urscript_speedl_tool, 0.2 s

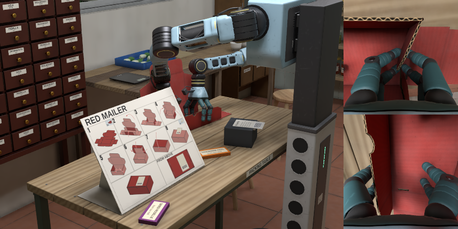R 102 708 1986, -2 96 -27, -69 19 70, 80, tips 18 -48 131, 19 48 131, -19 50 131, -19 -48 131. L -23 719 1908, 12 99 -12, -72 0 -69, 0, tips 19 9 131, 19 -6 130, -19 -6 130, -19 8 130. Base. Camera 739, 0 33 94, 100 1 0

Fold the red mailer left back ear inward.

speedl(in_tool([0.013, -0.015, -0.056, -0.03, 0.02, 0.05]), a=5) # right
rq_move(72) # right
set_thumb([0.000, 0.000, 0.000]) # right
set_index([0.000, 0.000, 0.000]) # right
set_middle([0.000, 0.000, 0.000]) # right
set_ring([0.000, 0.000, 0.000]) # right
speedl(in_tool([-0.002, 0.000, 0.001, 0.00, 0.00, 0.00]), a=5) # left
rq_move(255) # left
set_thumb([0.000, 0.000, 0.000]) # left
set_index([0.000, 0.000, 0.000]) # left
set_middle([0.000, 0.000, 0.000]) # left
set_ring([0.000, 0.000, 0.000]) # left
set_base([0.000, 0.000, 0.00])
